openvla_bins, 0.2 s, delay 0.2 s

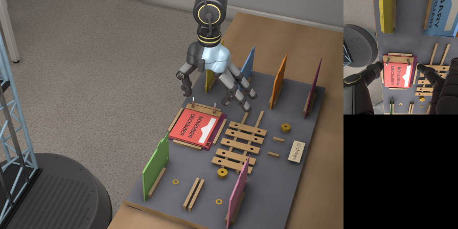R 99 -56 1420, 1 76 65, 93 23 -29, 89, tips 0 -58 176, 30 124 158, 0 54 178, -30 124 157. Camera 1002, -1 -74 -67

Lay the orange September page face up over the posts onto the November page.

141 119 128 121 114 106 198 128 122 128 128 128 128 128 133 128 128 128 128
